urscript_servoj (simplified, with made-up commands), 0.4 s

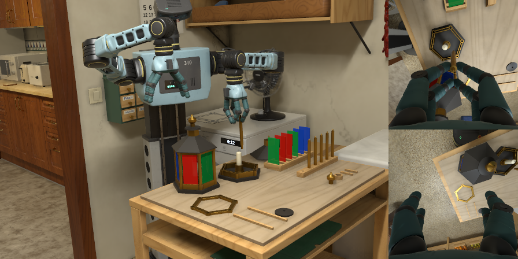R joints 117 39 -97 78 -72 103 130, 524 -219 374, 0 0 -100, 0 100 0, 112, tips 19 -66 131, 19 66 131, -19 66 131, -19 -66 131. L joints 91 26 -83 93 -89 98 76, 477 67 245, 1 1 -100, 99 15 1, 6, tips 19 11 130, 19 -11 131, -19 -4 130, -19 7 130. Torso joints 758. Base. Camera 1912 -742 616, -89 39 -24, 42 91 -6
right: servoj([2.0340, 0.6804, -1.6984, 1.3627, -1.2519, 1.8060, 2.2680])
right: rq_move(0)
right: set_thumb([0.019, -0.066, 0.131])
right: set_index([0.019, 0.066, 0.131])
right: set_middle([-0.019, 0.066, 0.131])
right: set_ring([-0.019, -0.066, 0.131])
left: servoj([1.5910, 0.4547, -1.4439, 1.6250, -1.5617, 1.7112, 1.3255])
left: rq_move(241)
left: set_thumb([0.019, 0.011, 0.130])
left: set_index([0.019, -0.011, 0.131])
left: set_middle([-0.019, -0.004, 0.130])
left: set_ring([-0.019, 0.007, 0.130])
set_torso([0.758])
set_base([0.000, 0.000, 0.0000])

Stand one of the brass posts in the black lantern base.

right: servoj([2.0337, 0.6795, -1.6983, 1.3620, -1.2520, 1.8052, 2.2680])
left: servoj([1.4924, 0.3038, -1.5259, 1.6532, -1.6528, 1.5999, 1.4923])
left: rq_move(255)
left: set_thumb([0.019, 0.001, 0.127])
left: set_index([0.019, 0.004, 0.124])
left: set_middle([-0.019, 0.009, 0.124])
left: set_ring([-0.019, -0.007, 0.123])
set_base([0.000, 0.000, 0.0004])
